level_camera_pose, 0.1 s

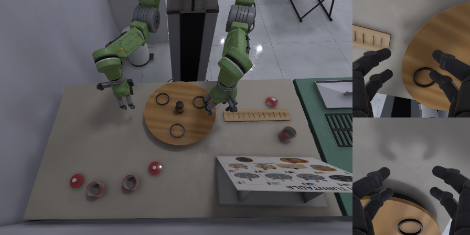R -246 679 419, 0 100 0, -19 0 98, 61, tips 18 -38 146, 18 39 146, -18 38 147, -18 -38 146. L 154 630 346, -1 100 0, -97 -1 -25, 60, tips 18 38 147, 18 -38 147, -18 -38 147, -18 38 147. Base. Camera 774, -3 90 43, 100 3 0
R439670355500600500481500598061t500500500i500500500m500500500r500500500 L539658336499600500403499475060t500500500i500500500m500500500r500500500 B500500500

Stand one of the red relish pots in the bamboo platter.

L553659333500600500405500469060
